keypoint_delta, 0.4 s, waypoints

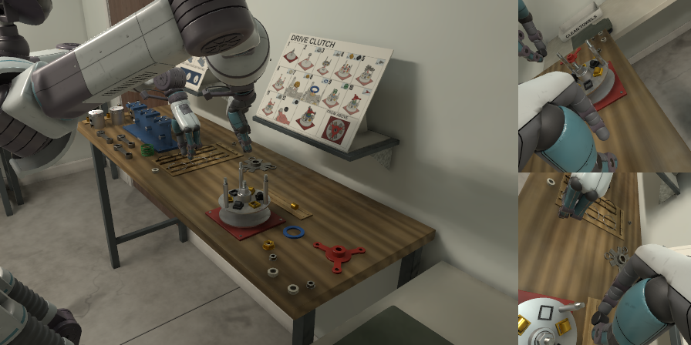R -38 481 1217, 26 96 -13, -22 19 96, 5, tips 21 40 153, 25 74 155, 8 55 79. L -238 566 1363, -1 100 1, -65 -1 76, 8, tips 21 -38 153, 23 -79 155, 9 -54 93. Base. Camera 702, 0 42 91, 100 0 0

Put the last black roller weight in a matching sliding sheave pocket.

R438537503522495520510497504t502509498i501491497m500501500 L500500500497500504503500497t500500500i499501500m500500500 B500500500
